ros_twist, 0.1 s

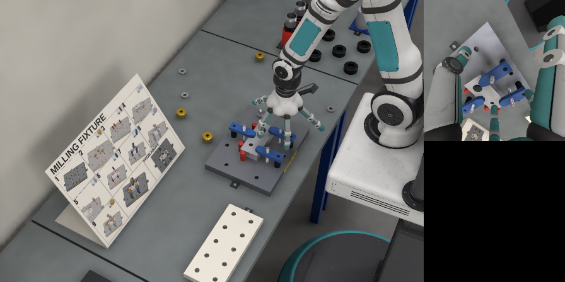R 376 -47 108, 1 0 -100, 7 100 0, 135, tips 0 -78 150, 113 -37 129, 45 62 151, -43 59 151, -112 -37 129. Base. Camera -4 1153 1497, 30 -58 -76, -90 -44 -2

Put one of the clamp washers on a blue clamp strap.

twist: {linear: {x: 0.000, y: 0.000, z: 0.000}, angular: {x: 0.00, y: 0.00, z: 0.00}}
gripper: {position: 0.158}
thumb: {thumb_x: 0.000, thumb_y: -0.022, thumb_z: -0.005}
index: {index_x: 0.000, index_y: 0.000, index_z: 0.000}
middle: {middle_x: 0.000, middle_y: 0.000, middle_z: 0.000}
ring: {ring_x: 0.000, ring_y: 0.000, ring_z: 0.000}
little: {little_x: 0.000, little_y: 0.000, little_z: 0.000}
cmd_vel: {linear: {x: 0.000, y: 0.000}, angular: {z: 0.00}}
